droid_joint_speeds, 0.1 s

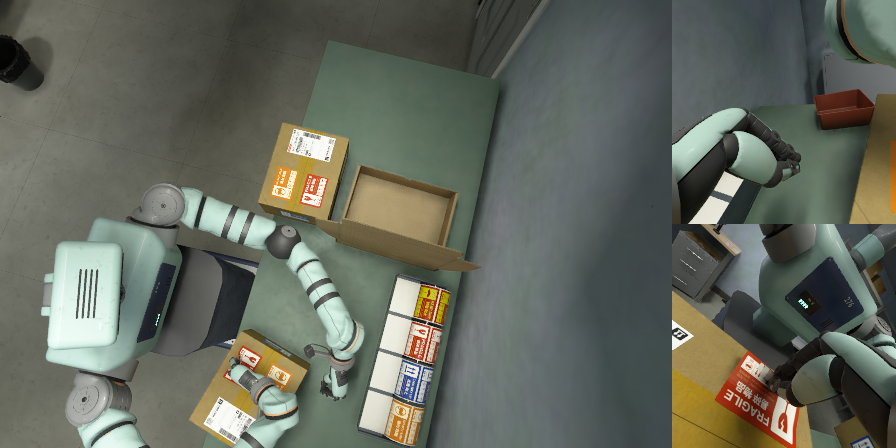R joints 108 59 -106 106 -48 96 40, 325 -123 153, -32 10 -94, -86 39 33, 0, tips 13 37 103, 18 44 106, 4 46 106. L joints 79 15 -37 60 109 -78 24, 556 -124 170, -37 -40 -83, -60 79 -12, 0, tips 12 -33 103, 18 -40 105, 3 -40 105. Torso joints 232. Base. Camera 543 84 1270, -5 20 -98, 97 23 -1

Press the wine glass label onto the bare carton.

[-0.31, -0.21, -0.01, -0.51, 0.08, 0.64, -0.52, 1.00, 0.000, 0.000, 0.000, 0.000, 0.000, 0.000, 0.000, 0.000, 0.000, 0.01, -0.01, 0.01, -0.04, 0.01, 0.00, -0.02, 1.00, 0.000, 0.000, 0.000, 0.000, 0.000, 0.000, 0.000, 0.000, 0.000, 0.000, 0.000, 0.000, 0.00]
